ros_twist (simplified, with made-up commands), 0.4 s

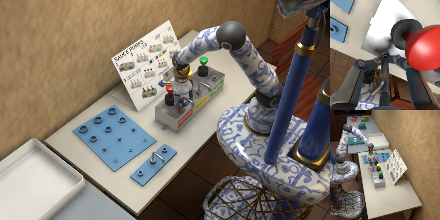R 410 101 939, -3 -3 -100, 4 -100 3, 6, tips 0 -9 146, 11 7 145, -9 5 146. Base. Camera -317 1070 2153, 45 -53 -72, -77 -64 -1

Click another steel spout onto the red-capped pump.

twist: {linear: {x: 0.001, y: -0.001, z: -0.052}, angular: {x: 0.00, y: 0.00, z: 0.00}}
gripper: {position: 0.003}
thumb: {thumb_x: 0.000, thumb_y: 0.010, thumb_z: -0.006}
index: {index_x: -0.005, index_y: -0.006, index_z: -0.006}
middle: {middle_x: 0.007, middle_y: -0.007, middle_z: -0.008}
cmd_vel: {linear: {x: 0.000, y: 0.000}, angular: {z: 0.000}}
